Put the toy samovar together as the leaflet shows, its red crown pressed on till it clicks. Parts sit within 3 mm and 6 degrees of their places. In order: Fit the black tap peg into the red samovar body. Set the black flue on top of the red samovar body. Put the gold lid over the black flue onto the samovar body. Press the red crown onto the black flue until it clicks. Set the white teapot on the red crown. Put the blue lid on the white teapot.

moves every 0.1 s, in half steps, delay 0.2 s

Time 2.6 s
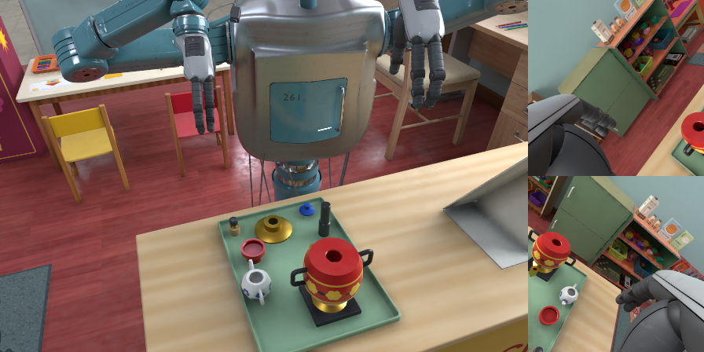C538 R468592422500600500508500400096t515488623i521606624m504606625e401575455 L552569396500600500492500600096t515512623i521394624m504394625e612547450

hold
B499496500
B495485500
B490470500
B486457500
B483450500
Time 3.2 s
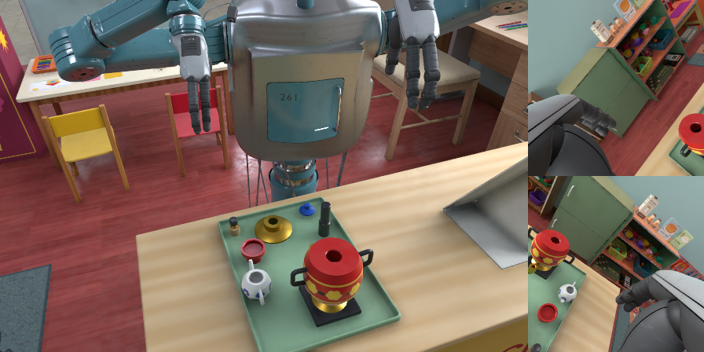C538 R462592423500600500508500400096t515488623i521606624m504606625e394575457 L546569397500600500492500600096t515512623i521394624m504394625e605547451

B482448500
B483450500
B486457500
B490469500
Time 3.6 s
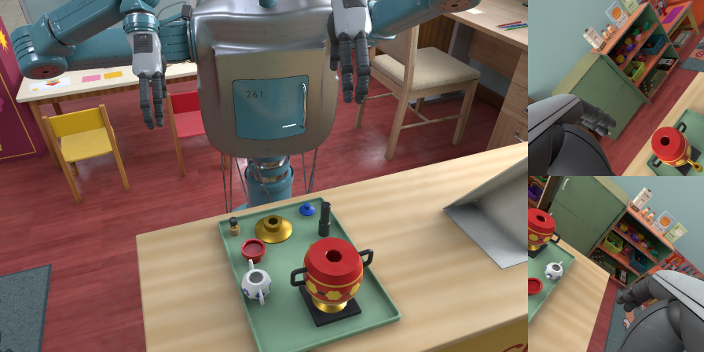C538 R438592429500600500508500400096t515488623i521606624m504606625e371575463 L522569403500600500492500600096t515512623i521394624m504394625e582547457

B495484500
hold
hold
hold
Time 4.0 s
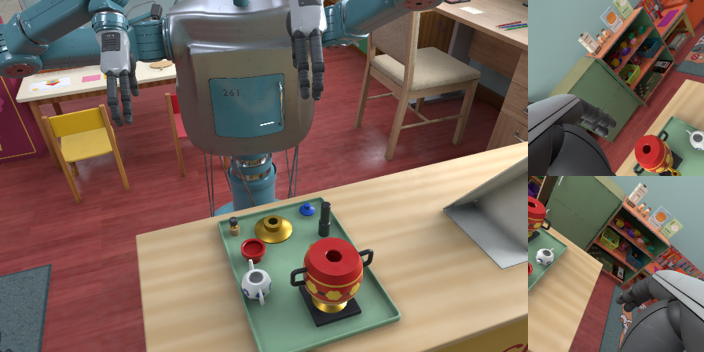C538 R430592431500600500508500400096t515488623i521606624m504606625e362575465 L513569405500600500492500600096t515512623i521394624m504394625e573547459

hold
hold
hold
hold
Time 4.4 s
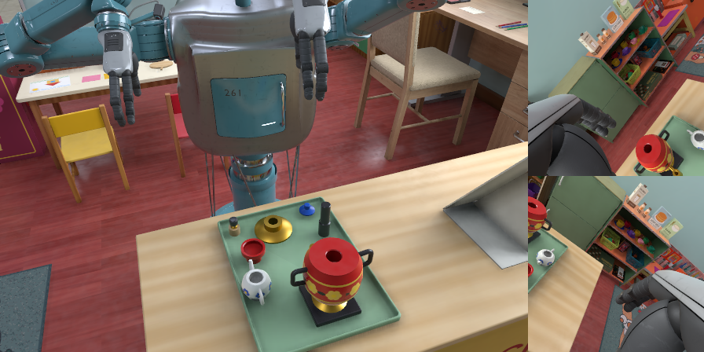C538 R430592431500600500508500400096t515488623i521606624m504606625e362575465 L513569405500600500492500600096t515512623i521394624m504394625e573547459

L492512502t500495501i500505501m500506500
L485528505500502500500t500489501i500511501m500511500
L475546507500508500500t500489501i500512501m500512500
L467562509500514500500t500488500i500512500m500512500
L457576511500520500500t500488500i500511500m500512500
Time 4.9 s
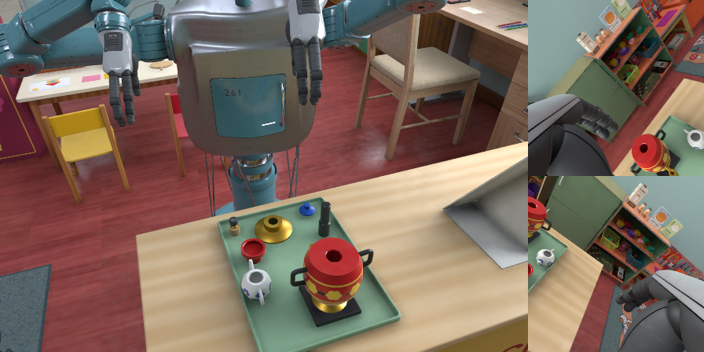C538 R430592431500600500508500400096t515488623i521606624m504606625e362575465 L510574406500600500495500600084t515502624i521405626m504404625e573549458

L452584511500526500500t500488500i500511500m500512500
L451588513500530500500t500487500i500511500m500512500e499542478
L451588513501534502500t500489500i500511500m500512500e500542480
L453588513501536502500t500495500i500502500m500503500e496542482
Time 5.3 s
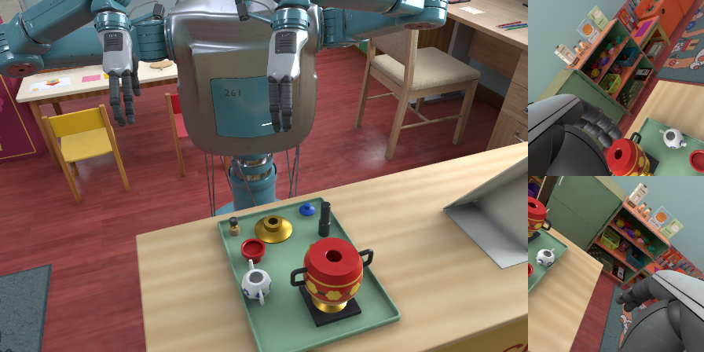C538 R430592431500600500508500400096t515488623i521606624m504606625e362575465 L500592409501600500513500599055t515488624i521419626m504418625e573557453

L455590512500536500500t500492499i500507499m500503499
L455590512500536500500t500501500i500503500m500502500
L455592512501536502500t500497500i500504500m500505500
L457592511501536502500t501490499i500507499m500504500
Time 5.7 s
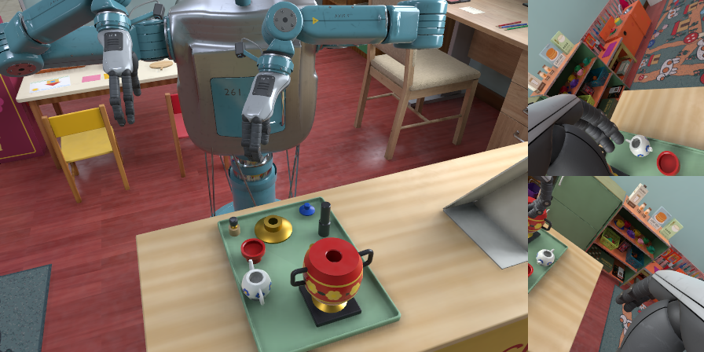C538 R430592431500600500508500400096t515488623i521606624m504606625e362575465 L490611411501600500539500592040t515480624i521427625m504425625e572568449

L459592512500534500500t502474494i500516496m500508498
L460592509498532501500t500499500i500501500m500501500e481548487
L463592510499528503500t499508501i500494501
L468584508501522502500m500497501
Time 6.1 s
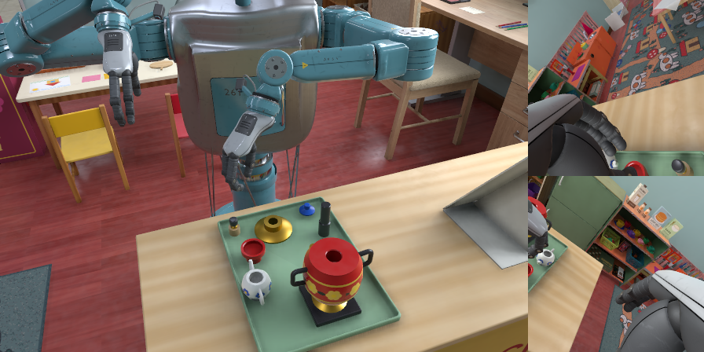C538 R430592431500600500508500400096t515488623i521606624m504606625e362575465 L481631414501600500561500579016t517465622i521437623m504431624e568580445

L477574506500518500500
L485558505m500499500
L490544502
L496528500
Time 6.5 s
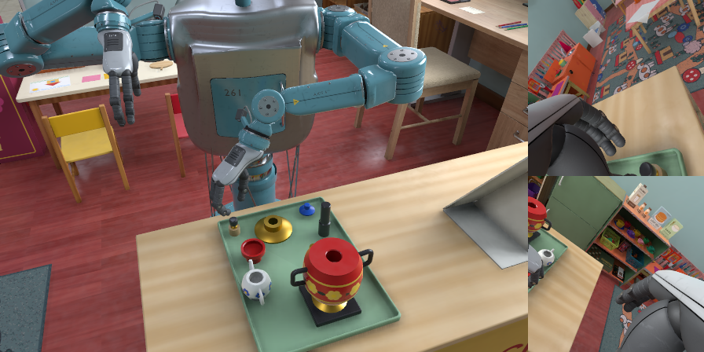C538 R430592431500600500508500400096t515488623i521606624m504606625e362575465 L476647415500600500571500570035t515478624i521428625m504428625e565590444

L498516501
L500506500
hold
L500500500
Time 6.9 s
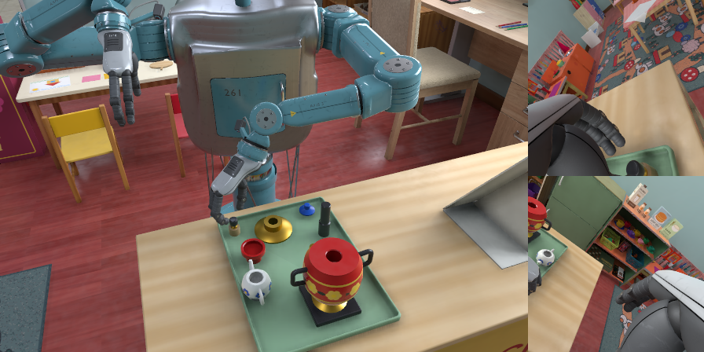C538 R430592431500600500508500400096t515488623i521606624m504606625e362575465 L475651415500600500571500571035t515478624i521428625m504428625e564592444

hold
L500502500t500498500i500502500m500502500
L500510500t500496500i500504500m500504500
L500520500m500504500
L500524500t500496500i500504500m500504500
L500524500t500497500i500504500m500504500
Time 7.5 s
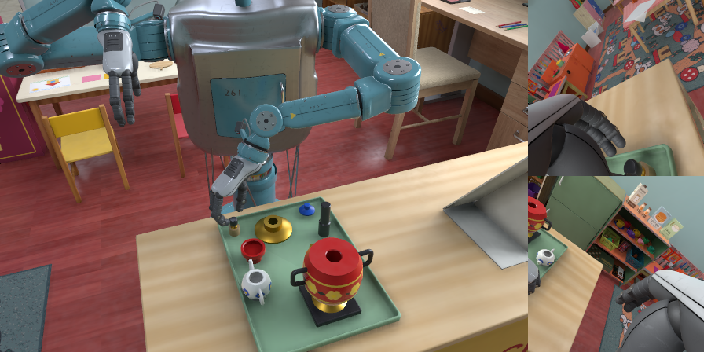C538 R430592431500600500508500400096t515488623i521606624m504606625e362575465 L475654415500600500571500571029t515475624i521431625m504431625e564594444

L500518500t500497500i500504500m500504500
L500510500t500497500i500504500m500504500
L500504500t500497500i500504500m500504500
Lt500497500i500504500m500505500
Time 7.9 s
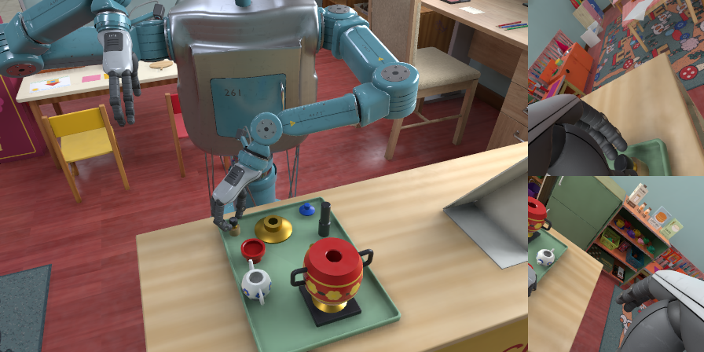C538 R430592431500600500508500400096t515488623i521606624m504606625e362575465 L475658415500600500571500571020t515471624i521437625m504437625e564596444

Lt500497500i500504500m500505500
Lt500497500i500504500m500505500
Lt500501500i500504500m500499500
Lt500499500i501500500m500501500
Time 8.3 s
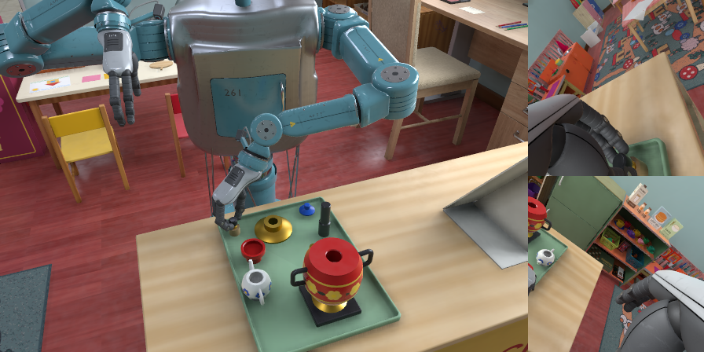C538 R430592431500600500508500400096t515488623i521606624m504606625e362575465 L475658415500600500571500571015t516470624i521440625m504440626e564597444

Lt500493498i500503499m500503499
L500496500t501487497i499505498m500505498
L500490500e501486497
L500478500i499506498m500505498
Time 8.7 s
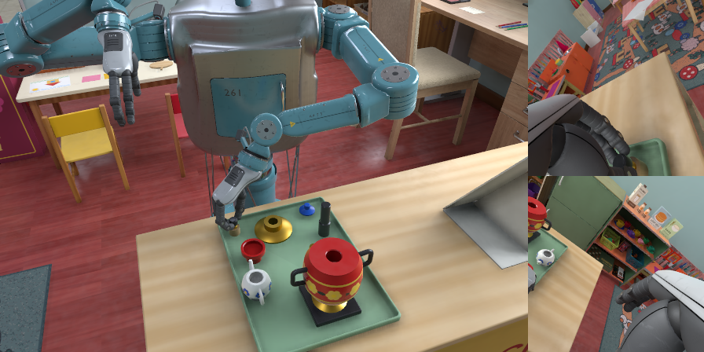C538 R430592431500600500508500400096t515488623i521606624m504606625e362575465 L475657415500600500571500571012t516468624i521442625m504441626e564596444

L502468499500502500500
L510458493
L524450485500504500500t500490497
L545452468500510500500
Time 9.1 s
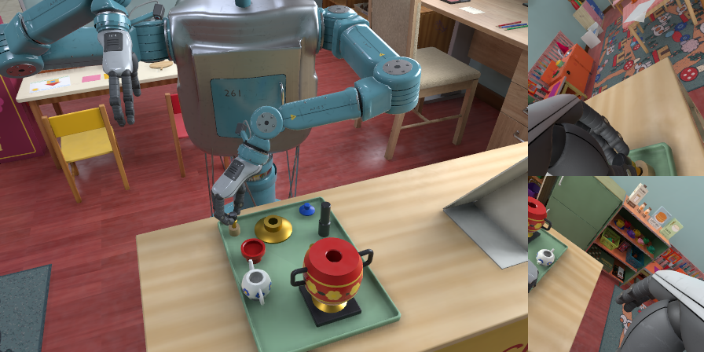C538 R430592431500600500508500400096t515488623i521606624m504606625e362575465 L476650414500600500572500570012t516468624i521442625m504441626e565592444

L567456454500518500500
L580464444502522499500
L587470440500524500500t500488497i500507498m501506498
L588478438500526500500t501487496i500508497
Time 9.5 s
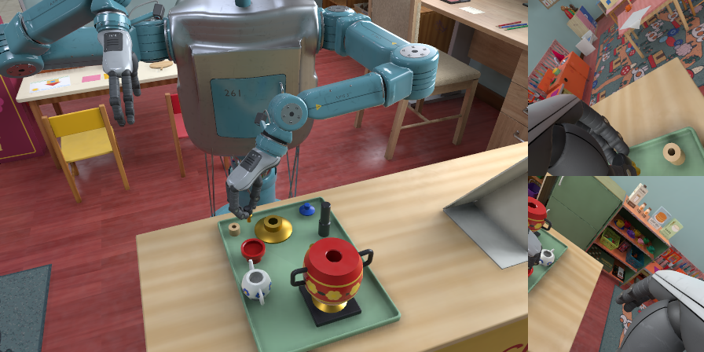C538 R430592431500600500508500400096t515488623i521606624m504606625e362575465 L489642406500600500579500561012t516468624i521442625m504441626e575586447

L589484440500526500500t501485495i500509496m501507497
L583488445500522500500i499509497
L572494452500516500500e509506505
L555500462499510498500
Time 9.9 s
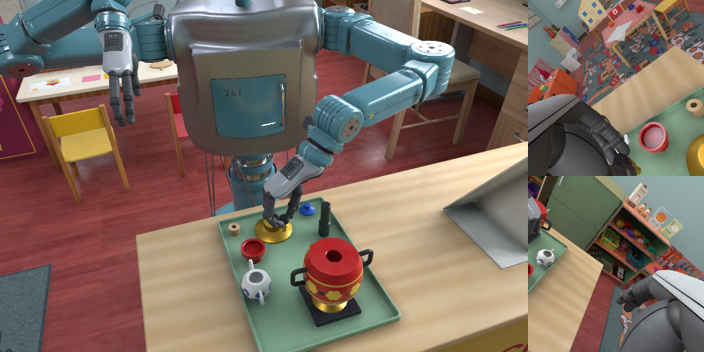C538 R430592431500600500508500400096t515488623i521606624m504606625e362575465 L507637393499600500588500547011t516468624i521443625m504441626e582588451

L540502471499506498500
L526504484
L514506492t500490497i500506498m500505498
hold
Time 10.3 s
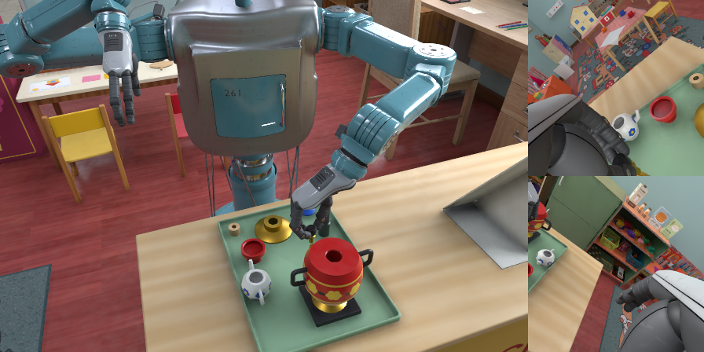C538 R430592431500600500508500400096t515488623i521606624m504606625e362575465 L517638387500600500591500542011t516468624i521442625m504441626e582589451

hold
hold
L500502500
L499508498
L497510499
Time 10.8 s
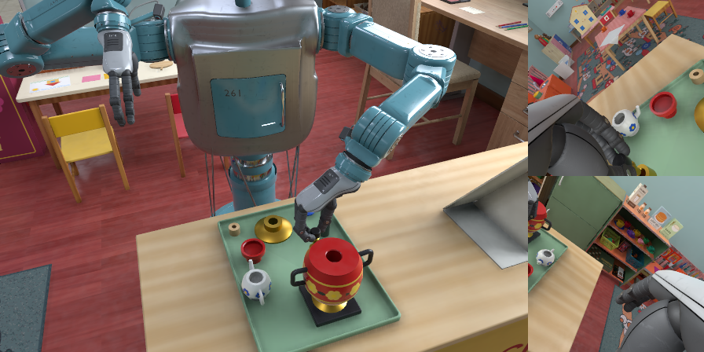C538 R430592431500600500508500400096t515488623i521606624m504606625e362575465 L517638386500600500591500542012t515468624i521442625m504441626e582589451

L498510501
L500510500
L500512500
L500510500
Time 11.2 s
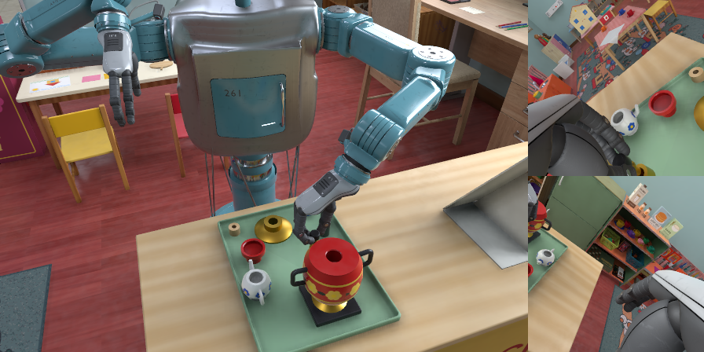C538 R430592431500600500508500400096t515488623i521606624m504606625e362575465 L517640386500600500591500542012t515468624i521442625m504441626e582591451

L500510500
L500510500
L500512500
L500510500
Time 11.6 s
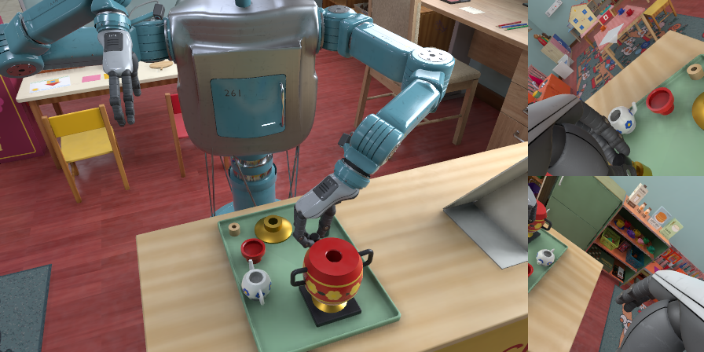C538 R430592431500600500508500400096t515488623i521606624m504606625e362575465 L517642386500600500591500542012t515468624i521442625m504441626e582592451

L500510500
L500508500
hold
L500500500t501488496m500506497
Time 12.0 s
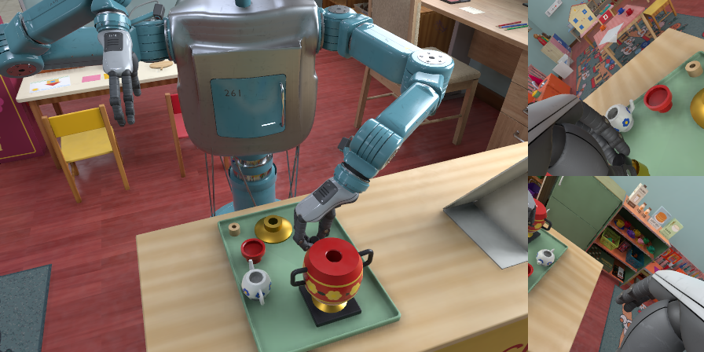C538 R430592431500600500508500400096t515488623i521606624m504606625e362575465 L517644386500600500591500542012t515468624i521442625m504441626e582593451

Lt501487496i499507497
hold
hold
hold
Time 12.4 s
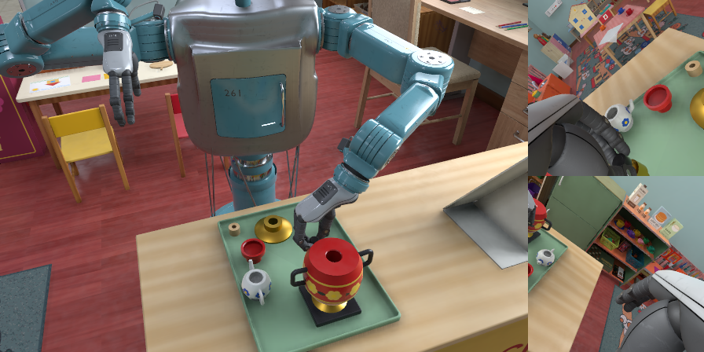C538 R430592431500600500508500400096t515488623i521606624m504606625e362575465 L517644386500600500591500542011t516468624i521443625m504441625e582593451

hold
Lt500491498i500505499m501504499
L500498500t500497500i500501500m500501500
L500496500t500501500i500499500m500499500
L500496500t500501500
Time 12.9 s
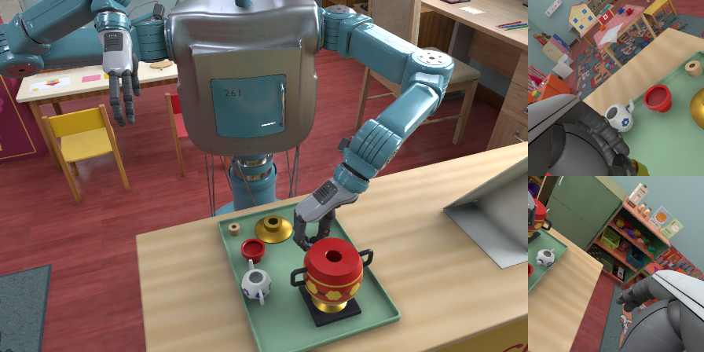C538 R430592431500600500508500400096t515488623i521606624m504606625e362575465 L517644386500600500591500542012t515468624i521442625m504441626e582593451

L500492500t500502499i500498499m500498499
L500486500t500502500i500497500m500497500
L501476502t500506500i500492500m500491500
L504468509t500509500i500488501m500488500
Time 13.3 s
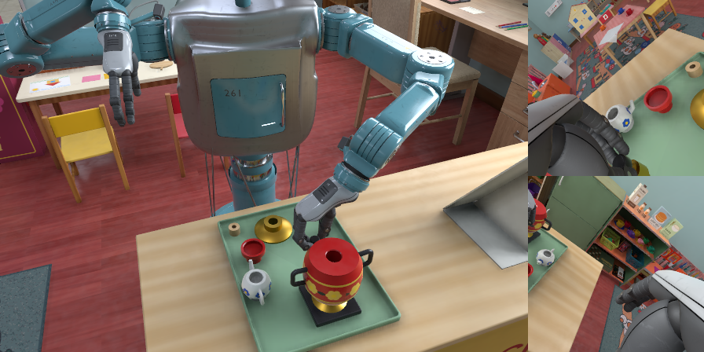C538 R430592431500600500508500400096t515488623i521606624m504606625e362575465 L517643386500600500591500542016t515471624i521441625m504439625e582592451

L512472532500496500500t500507500m500491500
L520482554500490500500
L525490570500486500500
L526498576500484500500i500499500e564484554
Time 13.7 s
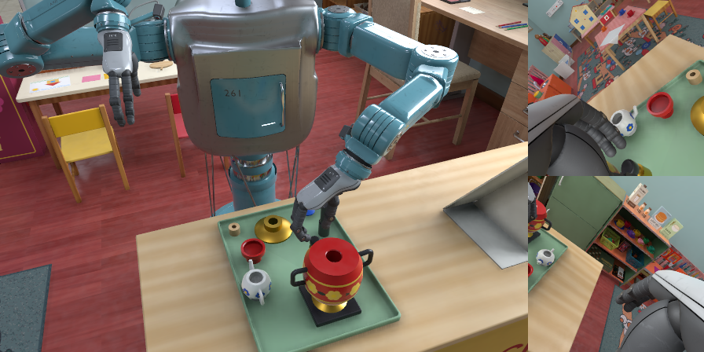C538 R430592431500600500508500400096t515488623i521606624m504606625e362575465 L519637391500600500590500544036t515478624i521429625m504428625e589589455

L523504571501484502500
L519506562501488502500
L514510546500492500500
L510514533502496499500
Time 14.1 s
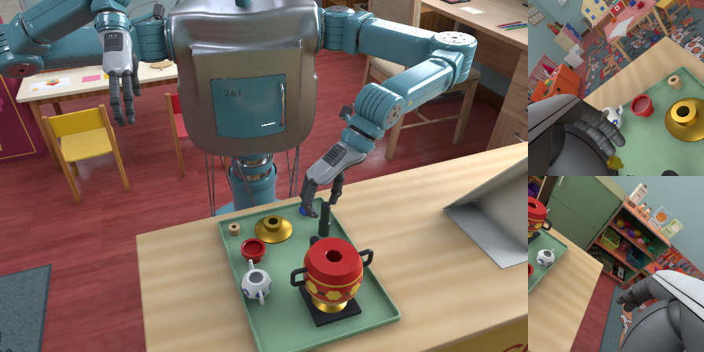C538 R430592431500600500508500400096t515488623i521606624m504606625e362575465 L524637406500600499584501554037t515479624i521428626m504427626e601587466

L506512519
L504510509
L502504504500500500500
hold
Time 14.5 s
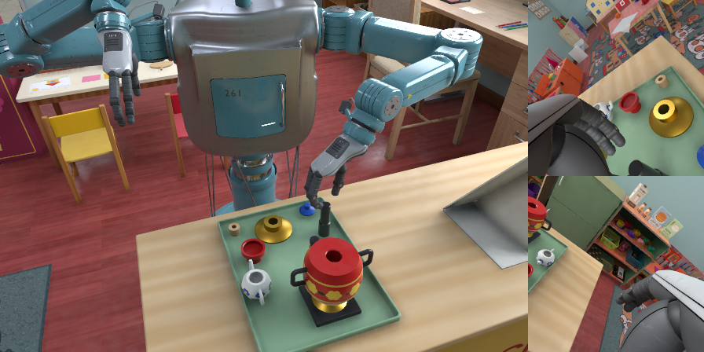C538 R430592431500600500508500400096t515488623i521606624m504606625e362575465 L526639412500600500583500556037t515479624i521428626m504427626e603588470

L500500500
hold
L500504500t500497500i500503500m501503500
L497518499t500495500i500506500m501506500
L497534499t500495500
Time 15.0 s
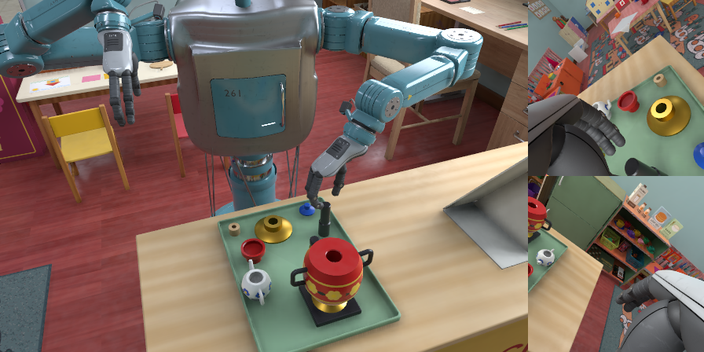C538 R430592431500600500508500400096t515488623i521606624m504606625e362575465 L527640413500600500583500556037t515479624i521428626m504427626e604588470

L497544499t500496500i500506500m500506500
L498546501t500496500i500506500m500506500
L500534500t500496500i500506500m500506500
L502520499t500496500i500506500m500506500
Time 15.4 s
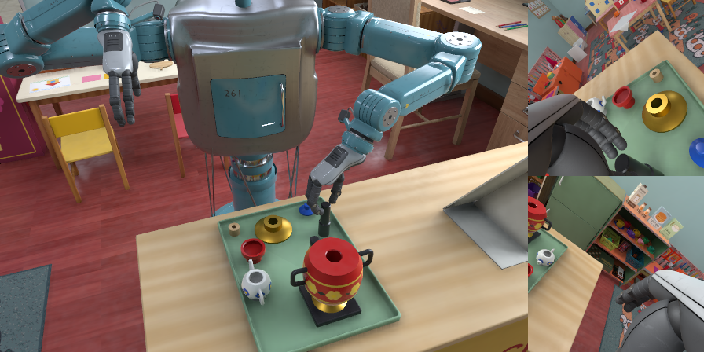C538 R430592431500600500508500400096t515488623i521606624m504606625e362575465 L526649413500600500583500556023t515473624i521436626m504436626e603592469

Lt500496500i500506500m500506500e500496500
L500502500t500501500i500506500m500501500
Lt500496499i500503499m500502499
Lt501489497i500505497m500503498
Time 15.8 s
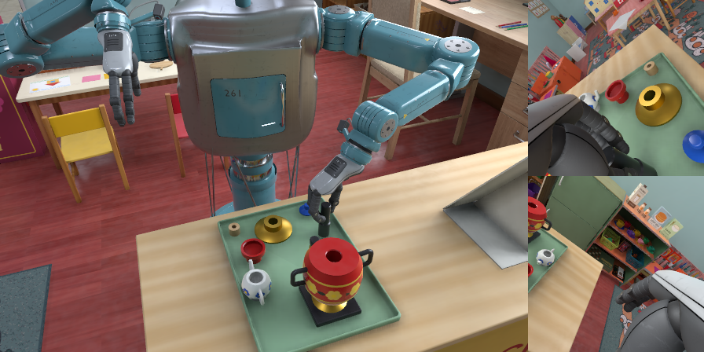C538 R430592431500600500508500400096t515488623i521606624m504606625e362575465 L526651412500600500583500556016t515472625i521442626m504440626e603592469

Lt501486496i499505497
Lt501488497
L500498500i499507498m500505498
L500490500
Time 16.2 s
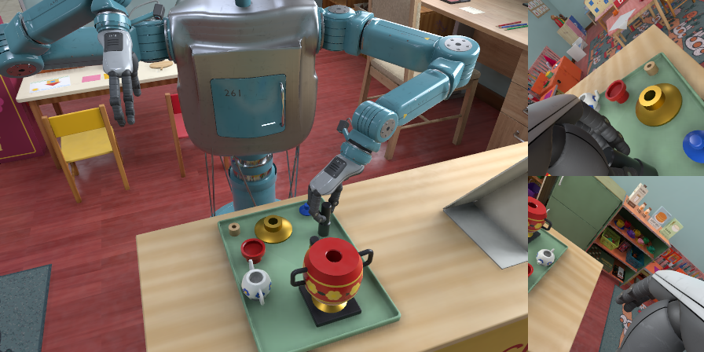C538 R430592431500600500508500400096t515488623i521606624m504606625e362575465 L526651412500600500583500556014t515470624i521442625m504440626e603592469

L500480500
L501466497
L499450494
L498434481
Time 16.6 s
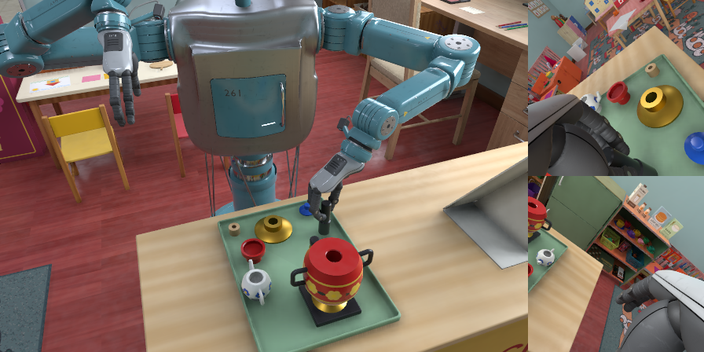C538 R430592431500600500508500400096t515488623i521606624m504606625e362575465 L526647412500600500583500557014t515470624i521442625m504441626e603591469

L498422468
L497418451
L495418436e466464465
L494426424e453464455
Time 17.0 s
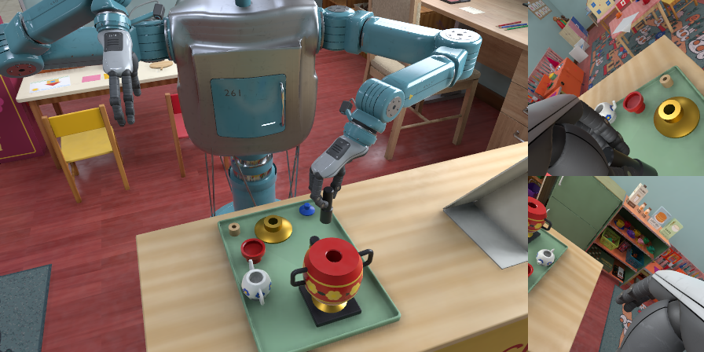C538 R430592431500600500508500400096t515488623i521606624m504606625e362575465 L526631406500600500583500556014t515470624i521442625m504441626e600585466

L494436415t501487497
L493448408t501486496i500509497m500506498
L494458404t501484495i500510496m500506497
L495472408
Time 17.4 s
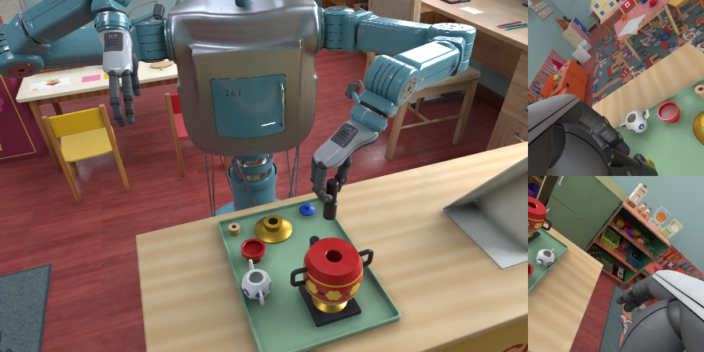C538 R430592431500600500508500400096t515488623i521606624m504606625e362575465 L524617388500600500583500556013t515469624i521442625m504441626e588579456

L496486418
L498502437
L499514454
L499516474
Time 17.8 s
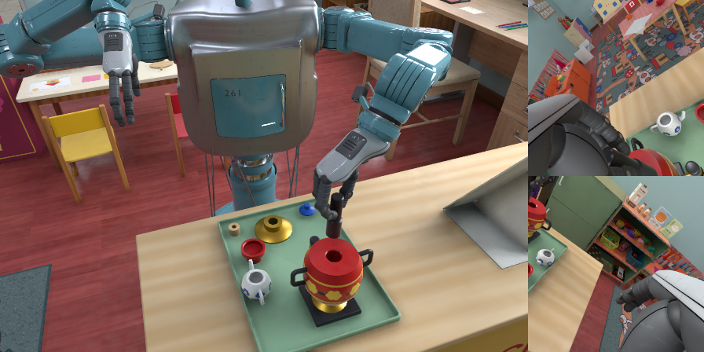C538 R430592431500600500508500400096t515488623i521606624m504606625e362575465 L523613371499600501583500556012t515469624i522443625m503441625e571578446

L499514489
Lt501488497i499507498
L502504499t501490497i499505498m501506498
hold
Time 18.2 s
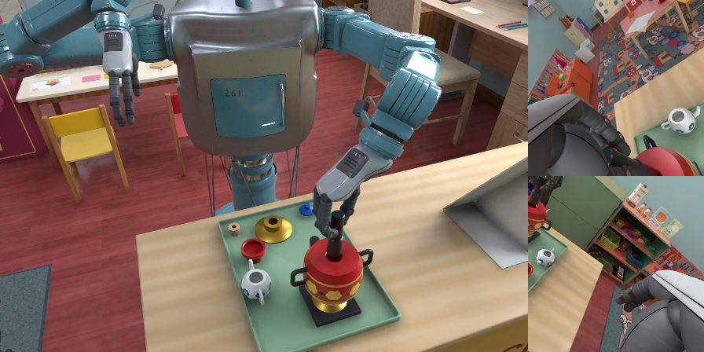C538 R430592431500600500508500400096t515488623i521606624m504606625e362575465 L523616367500600500583500556012t515469624i522443625m503440625e567579445

hold
hold
L501504502
L499508503
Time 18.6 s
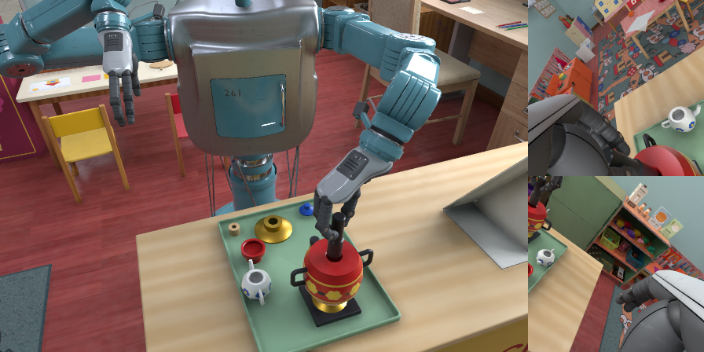C538 R430592431500600500508500400096t515488623i521606624m504606625e362575465 L523616367500600500583500556013t515469624i522443625m504440626e567580445

L499510503
L500510500
L500510500
L500510500
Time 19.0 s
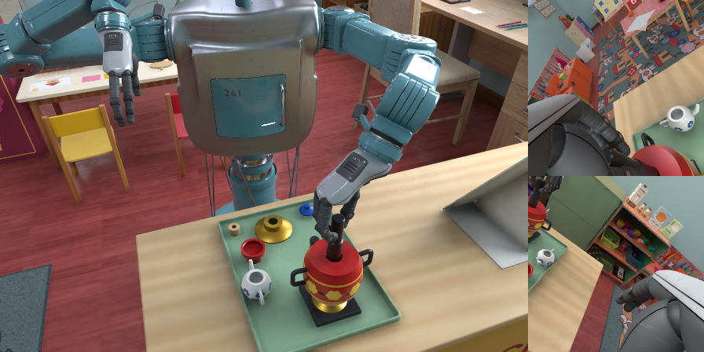C538 R430592431500600500508500400096t515488623i521606624m504606625e362575465 L523618368500600500583500556013t515469624i522443625m504440626e568581445

L500510500
L500510500e503498501
L500510500
L500510500
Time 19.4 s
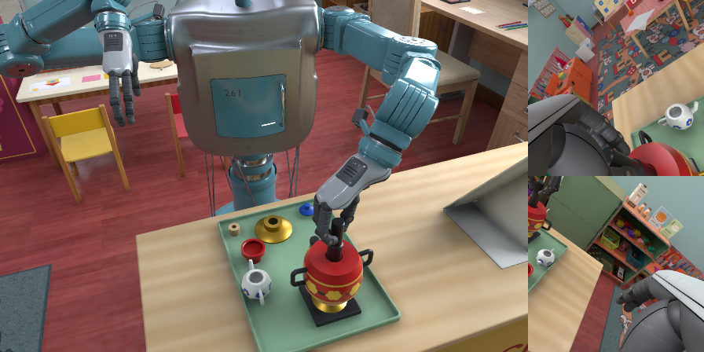C538 R430592431500600500508500400096t515488623i521606624m504606625e362575465 L523620368500600500583500556013t515469624i522443625m504440626e569581445

L498512501
L500512500
L500510500
L500510500
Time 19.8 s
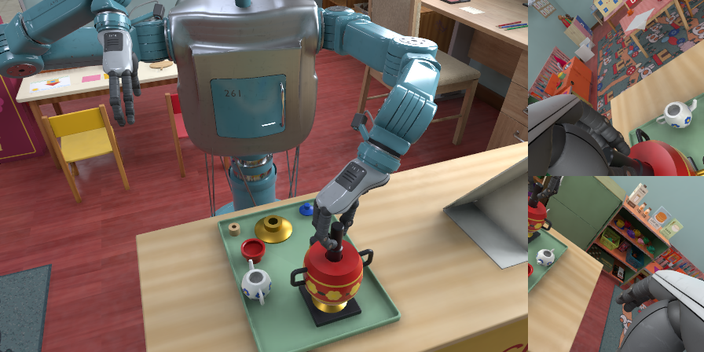C538 R430592431500600500508500400096t515488623i521606624m504606625e362575465 L523623368500600500583500556013t515469624i522443625m504440626e569582445

L500510500
L500510500
L500510500
L500510500
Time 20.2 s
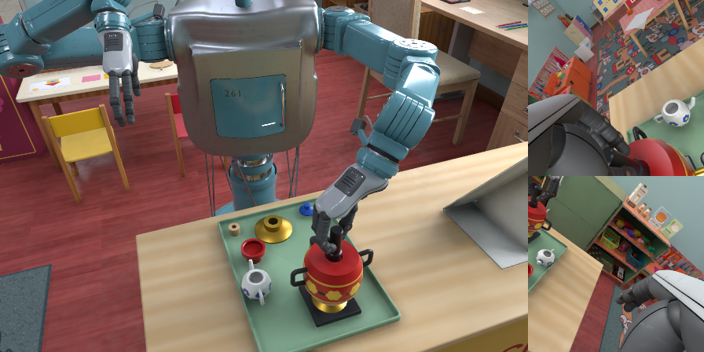C538 R430592431500600500508500400096t515488623i521606624m504606625e362575465 L523625368500600500583500556013t515469624i522443625m504440626e569583445

L500510500
L500512500
L500512500
L500510500
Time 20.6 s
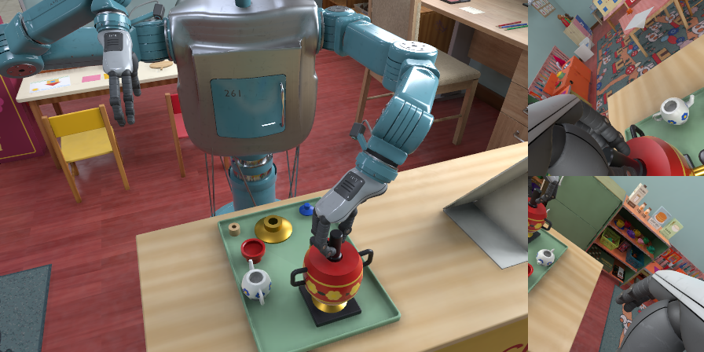C538 R430592431500600500508500400096t515488623i521606624m504606625e362575465 L523627368500600500583500556013t515469624i522443625m504440626e570585445

hold
Lt502488497m501506497
L502504499t502486496i499507498m501507497
Lt502485496
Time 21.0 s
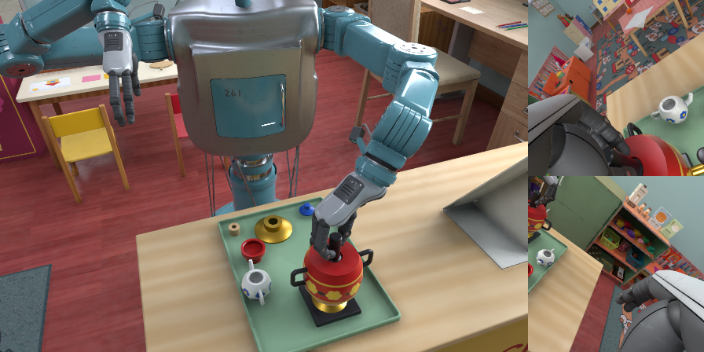C538 R430592431500600500508500400096t515488623i521606624m504606625e362575465 L523628368500600500583500556013t515469624i522443625m504441626e570585445

Lt501488497i499506498m500505498
L500502500t500496499i500502499m500502499
L500500500t500501500i500499500m500499500
Lt500501500m500499500
L502498499t500502500i500498500m500498500
